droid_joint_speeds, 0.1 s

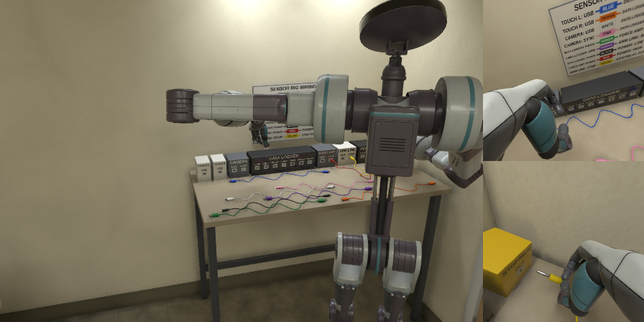R joints 54 19 -44 81 3 -94 98, 840 -166 62, 23 12 -97, 47 -88 0, 0, tips 24 46 134, 28 64 136, 9 55 84. L joints 90 109 -95 136 46 -55 87, 431 516 217, 16 -20 -97, -78 -63 0, 11, tips 24 -36 134, 26 -81 135, 8 -54 93. Torso joints 556. Base. Camera -1293 136 817, 90 26 -36, 27 -96 -2

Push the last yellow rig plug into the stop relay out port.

[0.20, -0.26, -0.09, -0.57, -0.09, -0.08, -0.02, 1.00, 0.000, 0.000, 0.000, 0.000, 0.000, 0.000, 0.000, 0.000, 0.000, 0.00, -0.02, 0.00, -0.03, 0.01, 0.01, -0.01, 0.91, 0.000, 0.000, 0.000, 0.000, 0.000, 0.000, 0.000, 0.000, 0.000, 0.000, 0.000, 0.000, 0.00]
